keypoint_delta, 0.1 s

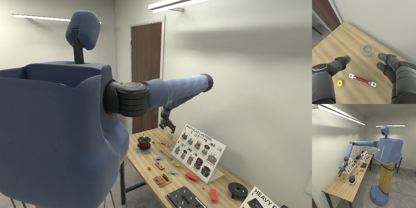R 139 791 1580, 16 81 56, 92 8 -38, 76, tips 0 -50 177, 15 48 178, -15 48 178. Base. Camera 1780, 1 32 95, 100 -3 0

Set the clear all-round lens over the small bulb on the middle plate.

R516518512495503498509492508t500501500i500500500m500500500 B500500500
